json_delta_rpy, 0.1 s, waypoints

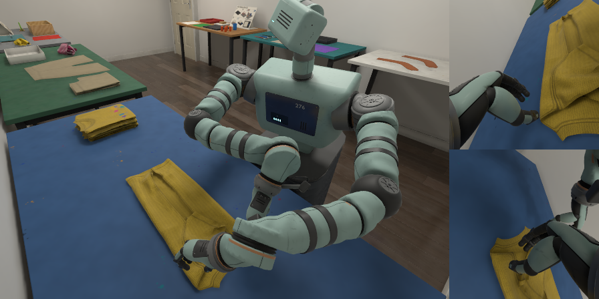R 525 99 72, -5 -22 -97, 99 12 -8, 30, tips 13 18 105, 18 60 105, 3 61 105. L 676 58 76, -4 -12 -99, -38 92 -10, 29, tips 13 -19 104, 18 -61 105, 3 -60 105. Base. Camera 870 278 582, -65 -50 -57, -61 80 0

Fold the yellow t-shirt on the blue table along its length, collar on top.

{"right": {"position": {"x": 0.5, "y": -0.2, "z": -20.6}, "rotation": {"roll": 1.5, "pitch": -0.1, "yaw": 0.7}, "thumb": {"thumb_x": -0.6, "thumb_y": 0.6, "thumb_z": 0.0}, "index": {"index_x": 0.0, "index_y": -0.2, "index_z": 0.0}, "middle": {"middle_x": 0.1, "middle_y": -0.9, "middle_z": -0.1}}, "left": {"position": {"x": 0.3, "y": -4.4, "z": -21.4}, "rotation": {"roll": 4.3, "pitch": -2.2, "yaw": -14.1}, "thumb": {"thumb_x": -0.1, "thumb_y": -0.2, "thumb_z": 0.0}, "index": {"index_x": 0.0, "index_y": 1.0, "index_z": 0.0}, "middle": {"middle_x": -0.1, "middle_y": -0.5, "middle_z": -0.9}}, "base": {"forward": -0.2, "left": -0.3, "turn_left": 0.0}}
